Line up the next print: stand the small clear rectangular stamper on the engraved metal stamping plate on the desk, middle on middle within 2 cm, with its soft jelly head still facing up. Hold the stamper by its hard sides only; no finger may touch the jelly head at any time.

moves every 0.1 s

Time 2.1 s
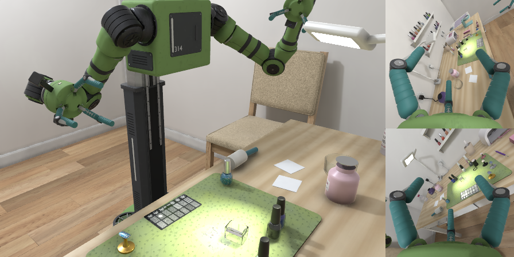C522 R446553413580507440440523423102e405573513 L567507485457516411413520545102e581557573

R500500500500500500490
R504501498501500501500
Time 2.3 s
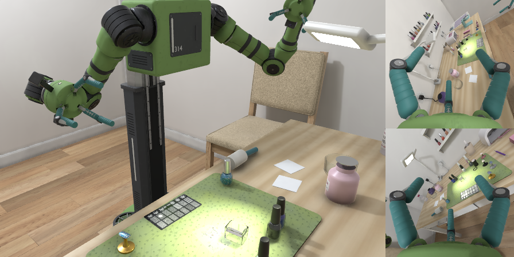C522 R446553413580507440440523423098e405573513 L567507485457516411413520545102e581557573

R511502495503500502483
R523504488506501504500
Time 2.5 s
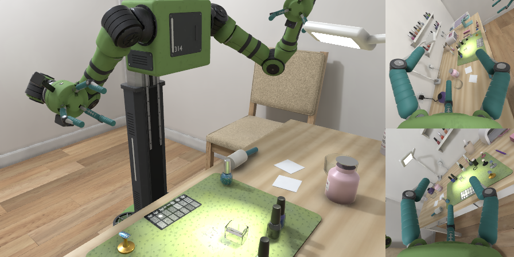C522 R448554412580509440440524424085e404573512 L567507485457516411413520545102e581557573

R536506482509501506492
R542507479510502507500
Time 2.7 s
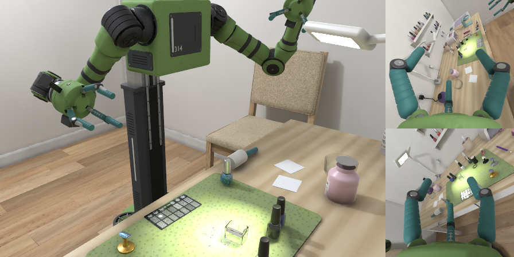C522 R454555409579515440439526425077e402572509 L567507485458516411413520545102e581557573

R540508480510502507500
R536507483509502506500e489498462
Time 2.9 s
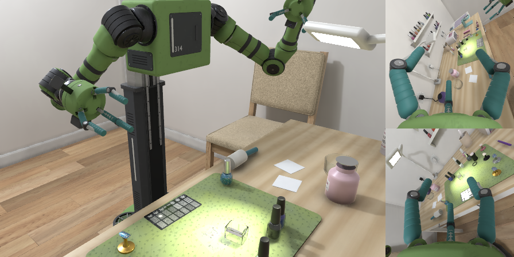C522 R460556405578521441437528427077e398571503 L567507485458516411413520545102e581557573

R533507485508501505493e513517461
R530506485507501505500e551541460
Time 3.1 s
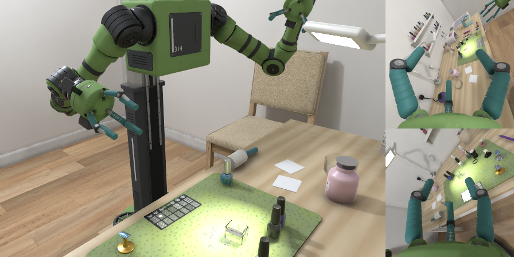C522 R466557403577526441436529429070e397572497 L567507485458516411413520545102e581557573

R528507485507501505500e581552459
R527507486507501505500e591546460
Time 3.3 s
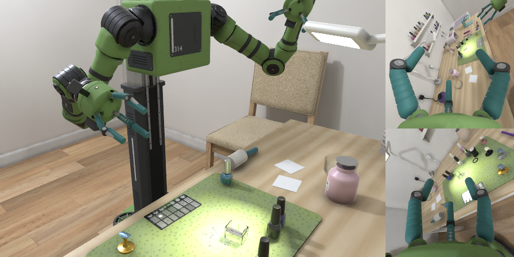C522 R470558400576530442435530431070e409581490 L567507485458516411413520545102e581557573

R528508487508501505500e584532462
R529508487508501505492e573519464
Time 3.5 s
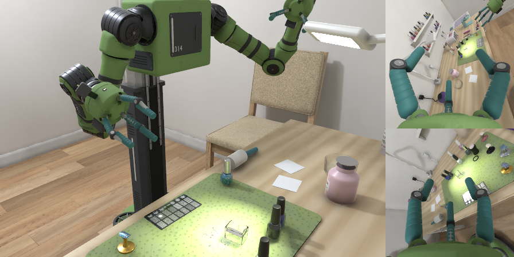C522 R474560398574534443433531432067e423587484 L568507485458516411413520545102e581557573

R536513482510501506500e575510462
R546518476512502508492e578502460
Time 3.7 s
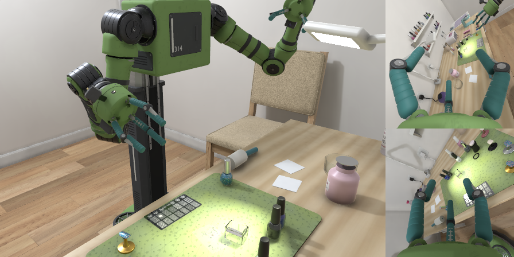C522 R480562395573540444432533434059e435589478 L567507485458516411413520545102e581557573

R554524472515502510500e576495462
R557528471516502511500e567489467
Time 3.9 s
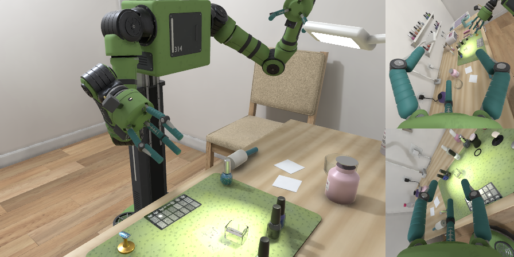C522 R489566390570548447429535438054e448589471 L567507485458516411413520545102e581557573

R553532472515502511500e556486475
R547535474514502510500e554484482
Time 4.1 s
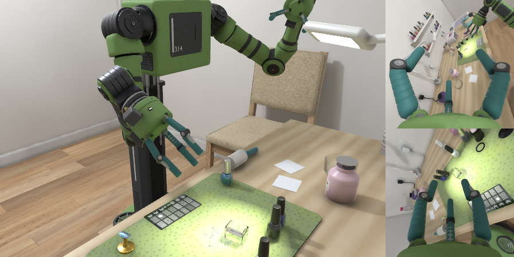C522 R498571386566557451427536442054e458587466 L568507485458516411413520545102e581557573

R539535478512502509500e551483489
R531533482511502508497e548483494
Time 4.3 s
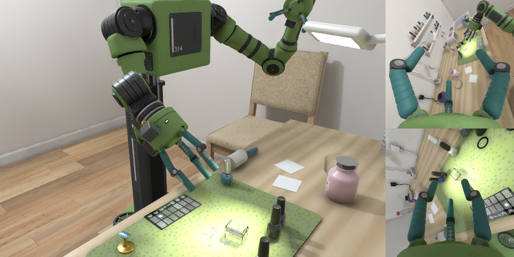C522 R504577382563563455425536445054e466584464 L567507485458516411413520545102e581557573

R522527488508502506500e537486498
R514521492506501505500e525490499
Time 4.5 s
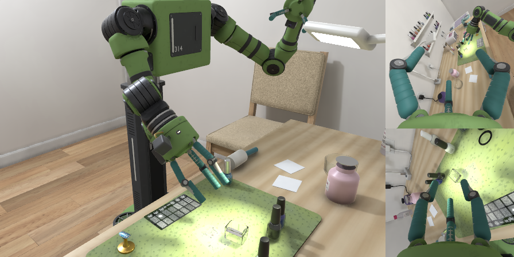C522 R508581380561567458423536448051e474581463 L568507485458516411413520545102e581557573

R507513495e514494500
Re506497500
